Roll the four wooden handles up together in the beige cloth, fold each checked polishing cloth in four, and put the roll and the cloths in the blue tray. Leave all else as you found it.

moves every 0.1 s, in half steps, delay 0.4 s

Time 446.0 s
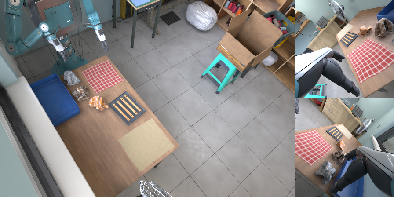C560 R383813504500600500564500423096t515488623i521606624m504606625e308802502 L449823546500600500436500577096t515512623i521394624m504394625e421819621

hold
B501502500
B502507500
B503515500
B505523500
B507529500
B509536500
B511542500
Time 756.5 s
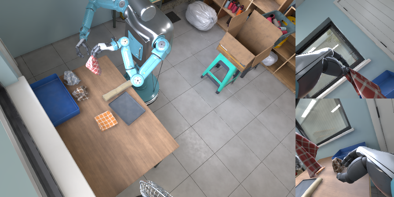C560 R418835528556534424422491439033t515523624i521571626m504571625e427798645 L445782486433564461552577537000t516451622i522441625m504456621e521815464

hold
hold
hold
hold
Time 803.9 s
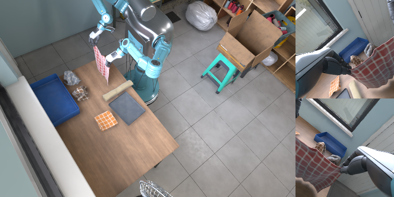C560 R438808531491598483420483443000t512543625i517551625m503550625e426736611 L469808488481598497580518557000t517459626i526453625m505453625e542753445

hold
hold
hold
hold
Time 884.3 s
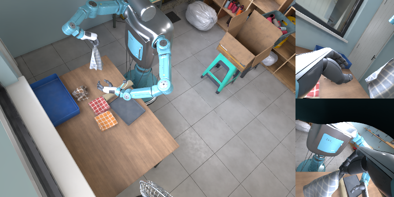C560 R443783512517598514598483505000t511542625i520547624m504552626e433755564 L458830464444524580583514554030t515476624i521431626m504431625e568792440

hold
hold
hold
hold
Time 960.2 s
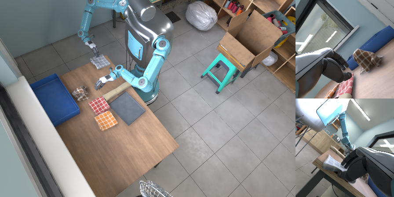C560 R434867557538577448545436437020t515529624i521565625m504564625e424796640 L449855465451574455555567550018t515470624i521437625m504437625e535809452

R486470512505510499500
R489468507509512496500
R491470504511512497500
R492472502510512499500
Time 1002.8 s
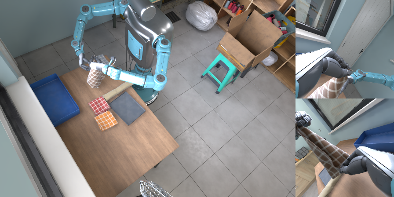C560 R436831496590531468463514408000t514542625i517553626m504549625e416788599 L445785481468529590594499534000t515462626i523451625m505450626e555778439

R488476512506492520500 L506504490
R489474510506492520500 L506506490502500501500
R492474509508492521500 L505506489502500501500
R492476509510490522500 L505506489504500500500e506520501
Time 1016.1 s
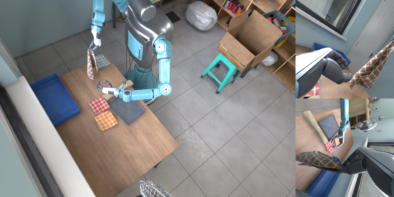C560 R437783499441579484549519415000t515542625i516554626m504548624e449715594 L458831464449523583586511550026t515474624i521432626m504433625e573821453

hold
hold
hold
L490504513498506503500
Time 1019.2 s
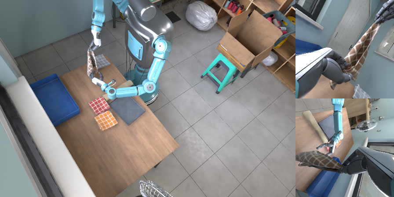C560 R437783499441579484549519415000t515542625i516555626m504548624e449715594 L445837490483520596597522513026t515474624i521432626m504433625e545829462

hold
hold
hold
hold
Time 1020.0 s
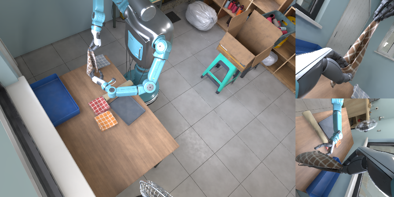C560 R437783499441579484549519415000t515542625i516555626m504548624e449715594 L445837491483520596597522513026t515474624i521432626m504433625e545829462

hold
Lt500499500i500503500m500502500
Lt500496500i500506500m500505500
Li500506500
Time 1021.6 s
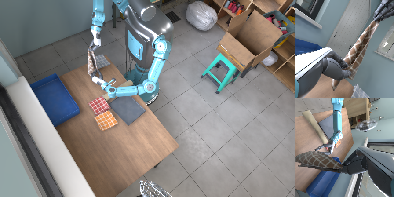C560 R437783499441579484549519415000t515542625i516555626m504548624e449715594 L445837491483520596597522513000t515464625i521449626m504449626e545829462

Lt502479492i498513494m501507496
Lt503476491i497515493
Li497515493m501507497
hold
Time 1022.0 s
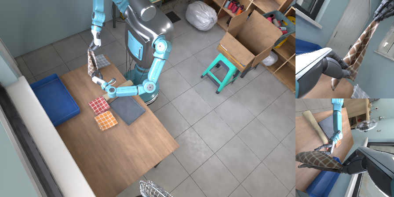C560 R437783499441579484549519415000t515542625i516555626m504548624e449715594 L445837491483520596597522513000t515464625i522451625m504452625e545829462

hold
hold
hold
hold
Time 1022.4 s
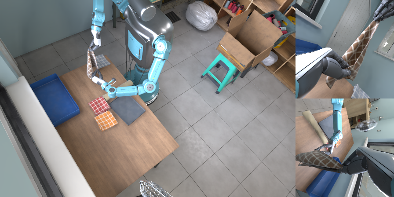C560 R437783499441579484549519415000t515542625i516555626m504548624e449715594 L445837491483520596597522513000t515463625i523451625m505453625e545829462

hold
hold
hold
hold
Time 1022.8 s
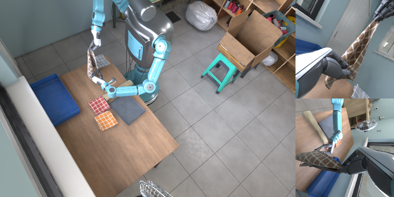C560 R437783499441579484549519415000t515542625i516555626m504548624e449715594 L445837491483520596597522513000t515463625i523451625m505453625e545829462

hold
hold
hold
hold
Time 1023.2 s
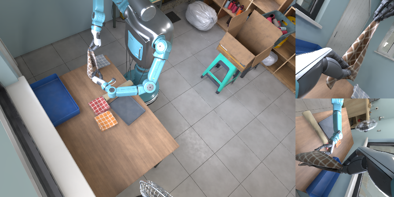C560 R437783499441579484549519415000t515542625i516555626m504548624e449715594 L445837491483520596597522513000t515462625i523451625m505453625e545829462

hold
hold
hold
hold
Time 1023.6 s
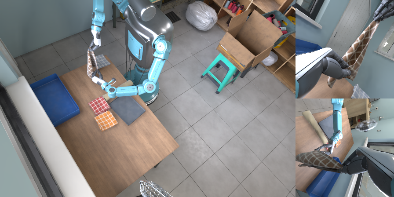C560 R437783499441579484549519415000t515542625i516555626m504548624e449715594 L445837491483520596597522513000t515462625i523451625m505453625e545829462

hold
hold
hold
hold
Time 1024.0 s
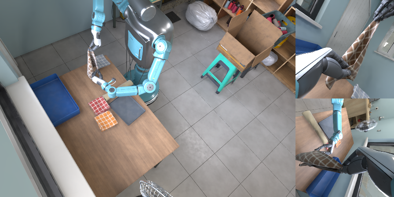C560 R437783499441579484549519415000t515542625i516555626m504548624e449715594 L445837491483520596597522513000t515462625i523451625m505453625e545829462

hold
hold
hold
hold
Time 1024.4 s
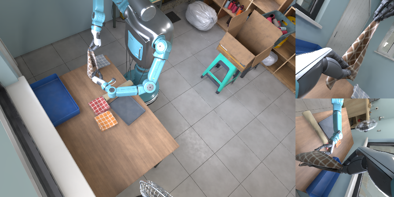C560 R437783499441579484549519415000t515542625i516555626m504548624e449715594 L445837491483520596597522513000t515462625i523451625m505453625e545829462

hold
hold
hold
hold
hold
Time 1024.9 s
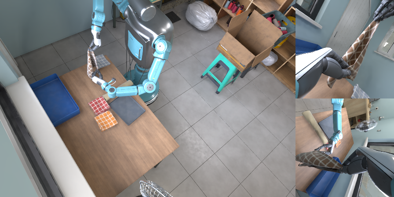C560 R437783499441579484549519415000t515542625i516555626m504548624e449715594 L445837491483520596597522513000t515462625i523451625m505453625e545829462

hold
hold
hold
hold
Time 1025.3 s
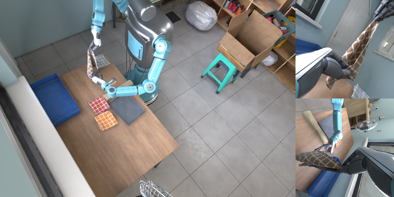C560 R437783499441579484549519415000t515542625i516555626m504548624e449715594 L445837491483520596597522513000t515462625i523451625m505453625e545829462

hold
hold
hold
hold
hold
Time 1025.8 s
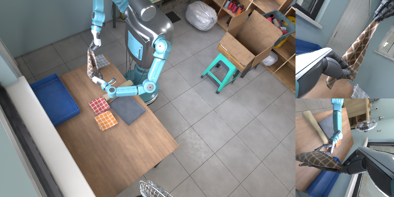C560 R437783499441579484549519415000t515542625i516555626m504548624e449715594 L445837491483520596597522513000t515462625i523451625m505453625e545829462

hold
hold
hold
hold
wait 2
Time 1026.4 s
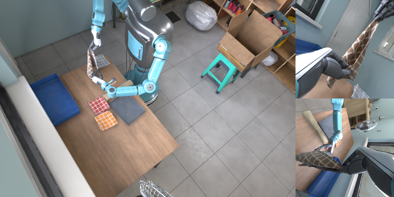C560 R437783499441579484549519415000t515542625i516555626m504548624e449715594 L445837491483520596597522513000t515462625i523451625m505453625e545829462

hold
hold
hold
hold
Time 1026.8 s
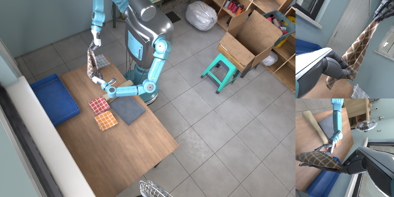C560 R437783499441579484549519415000t515542625i516555626m504548624e449715594 L445837491483520596597522513000t515462625i523451625m505453625e545829462

hold
hold
hold
hold
hold
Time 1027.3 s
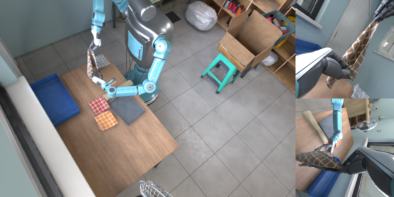C560 R437783499441579484549519415000t515542625i516555626m504548624e449715594 L445837491483520596597522513000t515462625i523451625m505453625e545829462

hold
hold
hold
hold
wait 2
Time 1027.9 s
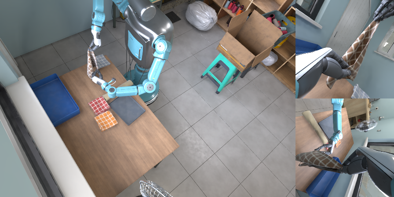C560 R437783499441579484549519415000t515542625i516555626m504548624e449715594 L445837491483520596597522513000t515462625i523451625m505453625e545829462

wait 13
Re514492497
Re530482493
Re540478492
Re538480491
Re536484491
R496500502499500495500 L499498497497498498500
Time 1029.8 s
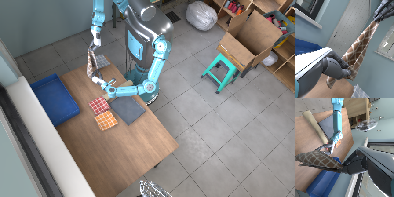C560 R437783499441579484549519415000t515542625i516555626m504548624e452713593 L445837491483520596597522513000t515463625i523451625m505453625e545829462

R491502504496500488500e478510513 L502494492492496498500
R486504508494500482500e460516520 L502492489489494495500
R486504508495500481500 L502492489489494495500
R486502508495500481500 L503488488489494495500
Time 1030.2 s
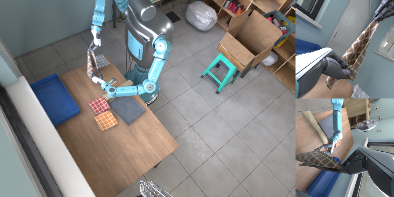C560 R437783499442580484549518415000t515542625i516555626m504548624e457711592 L445837491482521596597521513000t515463625i523451625m505453625e546829462

R485504510495502481500 L503490488487492494500
R485504510493502481500 L503490488487492494500
R483504509491504480500 L504490486487494494500
R483506509490504478500 L504488486485492493500
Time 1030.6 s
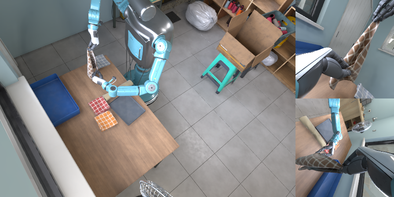C560 R435784501454586481551508414000t515542625i516554626m504548624e448715597 L445835489479530593597519516000t515463625i523451625m505453625e549826458

R483506509490506478500 L502488485485490493500
R482506510489508479500 L503488483484492492500e513462471
R481504512487508478500 L505488484484492492500
R481508512486510477500 L503484483482490491500
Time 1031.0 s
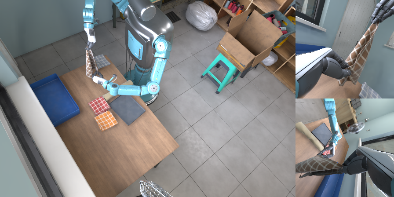C560 R432785502467591476549495413000t516542625i516554626m504548624e439721602 L446834486475540588597517519000t515463625i523451625m505453625e552821454

R479508511486514477500 L503484483482488491500
R479510511486518477500 L503482483480490490500
R479514511486520477500 L503482483480490490500
R479514511487522478500 L501480482478488489500
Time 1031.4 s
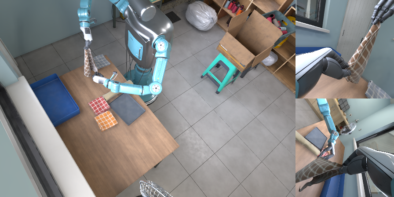C560 R428786505480593469541480411000t516542625i516554626m504547624e432729609 L446831482472552581596514524000t515462625i523451625m505454625e555813448

R481514512488524481500 L500478484478488489500
R485514510490526482500 L500476484478488489500
R481514507490528482500 L500478484480488490500
R485514505492524486500 L500482488484490492500
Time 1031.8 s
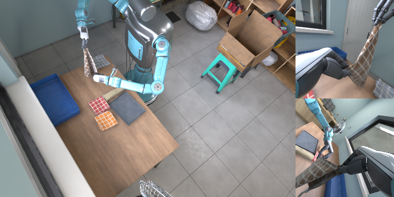C560 R424789507491592462523465409000t517543625i516555626m504546624e429733615 L446828478470566569595511531000t515463625i523451625m505454625e556803443

R491510504496518491500 L500488493487494494500
R493506503497514493500 L499490495489496495500
R495504501496512495500e502498501 L499490495490496497500
R492506502497514493500e495506504 L499490495491496495500e495482497
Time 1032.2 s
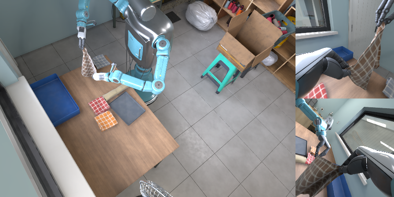C560 R421792508494590457501457410000t517542625i516554626m504546624e430732617 L447824474469577556592510537000t515462625i523451625m505454625e555796441

R490512505500520493500 L499486495488492493500
R490516505501526491500e503496495 L498480492484490492500
R489516503500530488500e503496490 L496478491481490493500
R490516501503532488500e505492484 L496476491480490490500
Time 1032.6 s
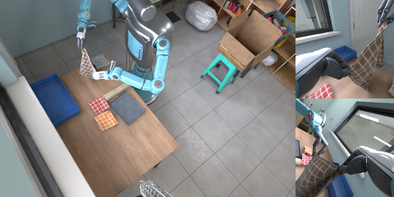C560 R419793509494589455489455412000t517542625i516554626m504546623e430731617 L446822473470582549591509539000t515462625i523451625m505454625e554794441

R490514501503532490500 L495476492482490491500
R492516502505530491500 L495478492484490492500
R490516501508528491500e510484471 L497482493484490492500
R492514498508526491500e511486470 L496482495484492492500
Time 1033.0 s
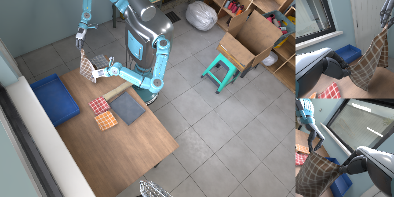C560 R417796510492590457467457416000t517542625i516554626m504546623e431730615 L446818470472589536589509545000t515462625i523451625m505454625e550789440

R492512498507524492500e510488471 L495482497485492493500
R492510498509524494500e509490473 L496484495485492493500
R495510497509522494500e507494474 L495484497485494493500
R495512497510520492500e504498474 L495484497487494494500
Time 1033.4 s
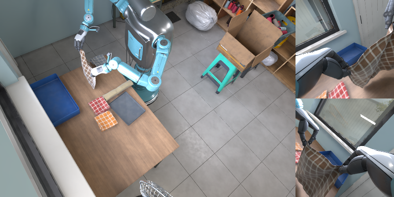C560 R415800510490593464447464423000t517542625i516554626m504546623e433727609 L445813468475594523586511550000t515462625i523451625m505454625e545785441

R495510497510518492500e502500478 L495484497489494495500
R495508497511516493500e499504478 L497488498490494494500
R498510496510516495500e495508481 L496488500490494494500
R495508497510516495500e494510482 L496488500490494497500
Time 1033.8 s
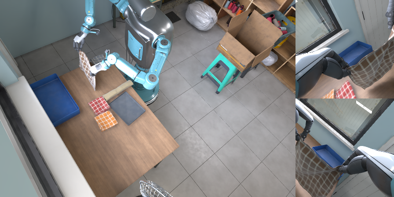C560 R413803510490595471433472431000t517542625i516554626m504546623e434726603 L444810467479597512584512553000t515462625i523451625m505454625e540781442

R495510497510514495500e494510482 L496488500490494497500
R495506497509514494500e497508482 L496490500490494497500
R497506498505510496500 L496492500
L498496499498500499500
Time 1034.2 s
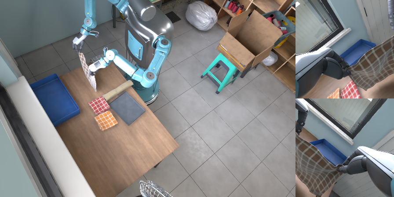C560 R413805510492598480424481438000t518543625i516554626m504545623e434728599 L443807466482598504582513556000t515462625i523451625m505454625e536778443

hold
hold
hold
hold
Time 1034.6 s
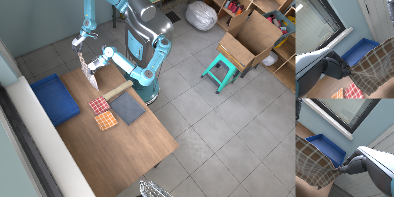C560 R412806509494599484419486443000t517543625i516554626m504546623e433729596 L443806466483599499581514557000t515462625i523451625m505454625e534776444

hold
hold
hold
hold
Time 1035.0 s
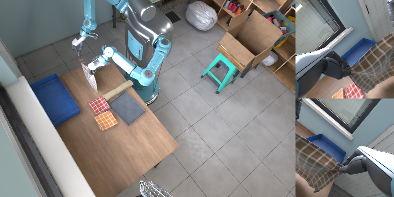C560 R412806509494599484419486443000t517543625i516554626m504546623e433729596 L443806466483599499581514557000t515462625i523451625m505454625e534776444

hold
hold
hold
hold
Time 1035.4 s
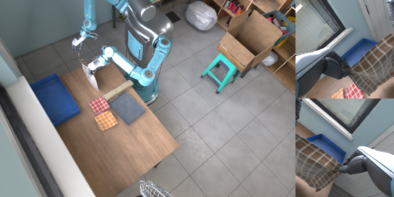C560 R412806509494599484419486443000t517543625i516554626m504546623e433729596 L443806466483599499581514557000t515462625i523451625m505454625e534776444

hold
hold
hold
hold
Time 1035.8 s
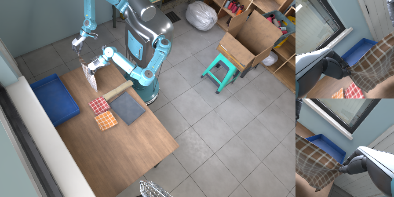C560 R412806509494599484419486443000t517543625i516554626m504546623e433729596 L443806466483599499581514557000t515462625i523451625m505454625e534776444

hold
hold
hold
hold
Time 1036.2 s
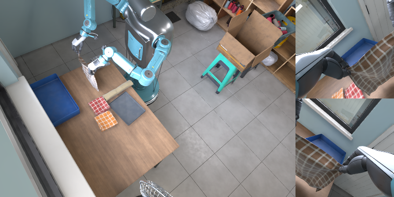C560 R412806509494599484419486443000t517543625i516554626m504546623e433729596 L443806466483599499581514557000t515462625i523451625m505454625e534776444

hold
hold
hold
hold
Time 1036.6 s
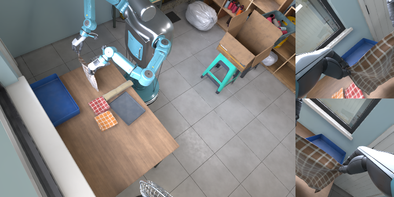C560 R412806509494599484419486443000t517543625i516554626m504546623e433729596 L443806466483599499581514557000t515462625i523451625m505454625e534776444

hold
hold
hold
hold
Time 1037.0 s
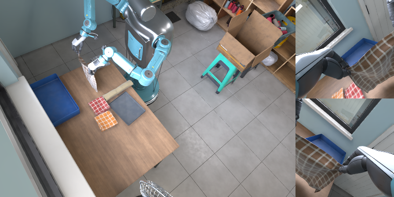C560 R412806509494599484419486443000t517543625i516554626m504546623e433729596 L443806466483599499581514557000t515462625i523451625m505454625e534776444

hold
hold
hold
hold
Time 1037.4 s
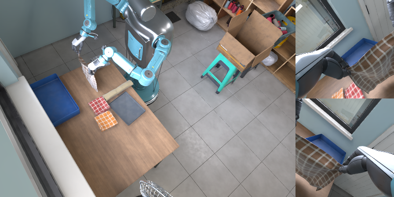C560 R412806509494599484419486443000t517543625i516554626m504546623e433729596 L443806466483599499581514557000t515462625i523451625m505454625e534776444

hold
hold
hold
hold
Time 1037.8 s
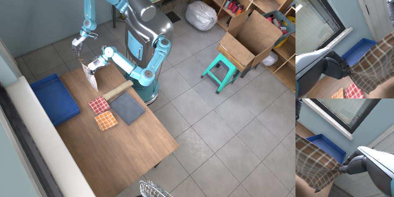C560 R412806509494599484419486443000t517543625i516554626m504546623e433729596 L443806466483599499581514557000t515462625i523451625m505454625e534776444

hold
hold
hold
hold
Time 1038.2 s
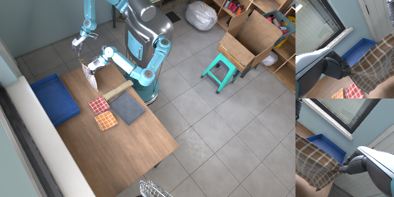C560 R412806509494599484419486443000t517543625i516554626m504546623e433729596 L443806466483599499581514557000t515462625i523451625m505454625e534776444

hold
hold
hold
hold
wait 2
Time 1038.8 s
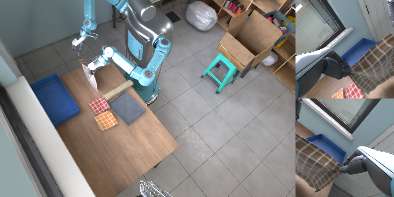C560 R412806509494599484419486443000t517543625i516554626m504546623e433729596 L443806466483599499581514557000t515462625i523451625m505454625e534776444

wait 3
R506500506 L507502504
R510500511501500498500e493506512 L512502507
R513500513e488512516 L515502509501500498500
R514504515e488512516 L517502510
R517504515503500499500e491508515 L520502510
R520504517e491508515 L522504511501500498500
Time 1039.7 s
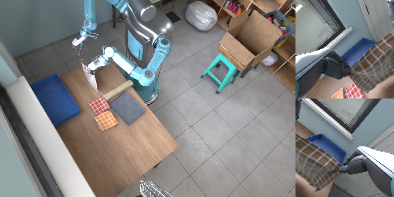C560 R413806510494599484419486443000t517543625i516554626m504546623e433729598 L444806467483599499581514557000t515462625i523451625m505454625e534776444

R522506518501500498500e488514516 L522506513
R520506517501500498500e484518518 L523506516502500497500
R520506517e486518515 L523506516
R521506515501500498500e488516512 L522506513
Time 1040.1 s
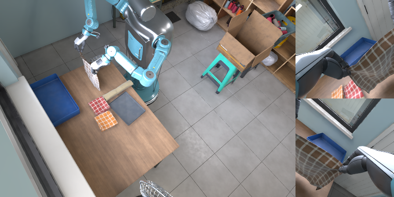C560 R417807514495599486419487443000t517543625i516554626m504546623e430731601 L449807469484599500581513557000t515462625i523451625m505454625e536776443

R518508513501500498500e490514508 L519508511
R516508512e491512506 L516508512501500498500
R514508511501500498500e491512506 L514508511
R512506507e492512505 L511506509501500498500
